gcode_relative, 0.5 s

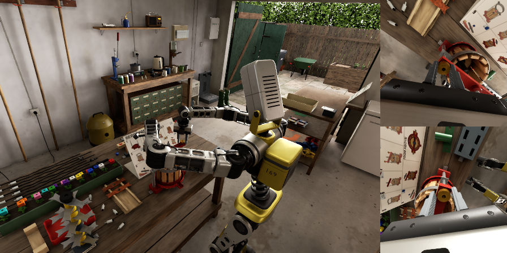R 506 42 1024, 0 0 -100, -85 -52 -1, 38. L 505 280 1023, 0 0 -100, 44 -90 0, 27. Base. Camera -230 810 1743, 58 -65 -50, -73 -68 6

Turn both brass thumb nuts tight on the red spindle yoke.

T1 G91 G1 X0.0 Y0.0 Z0.0 A0.0 B0.0 C-3.2 S0.5
T2 G91 G1 X0.0 Y0.0 Z0.0 A0.0 B0.0 C0.0 S0.0
